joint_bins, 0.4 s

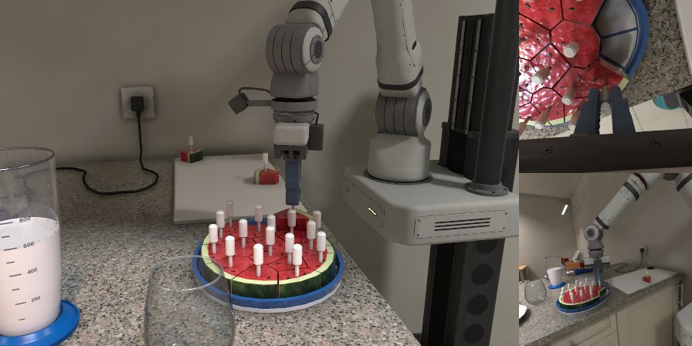R joints -45 22 107 0 51 64, 413 351 85, 0 0 -100, -33 -94 0, 11. Torso joints 466. Camera 581 1024 323, -16 -95 -28, -99 17 -1

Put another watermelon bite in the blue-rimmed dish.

128 133 130 128 121 128 20 128
